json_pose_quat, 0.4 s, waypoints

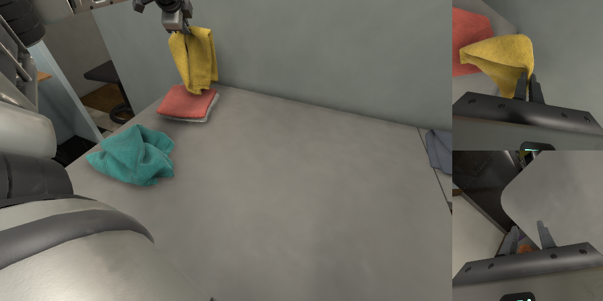R 288 -222 953, 0 1 -100, 25 97 1, 38. L 601 557 1024, 66 33 -67, 60 30 74, 7. Base. Head 36 46. Camera 106 47 1181, 57 41 -72, 58 -81 0
{"right": {"position": [0.288, -0.222, 0.953], "rotation": [0.001, 0.123, 0.992, 0.004], "gripper": 0.038}, "left": {"position": [0.601, 0.557, 1.024], "rotation": [0.214, 0.481, 0.778, 0.344], "gripper": 0.007}, "base": [0.000, 0.000, 0.000], "head": [0.620, 0.798]}

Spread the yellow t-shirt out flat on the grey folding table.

{"left": {"position": [0.597, 0.556, 1.025], "rotation": [0.193, 0.489, 0.791, 0.313]}}
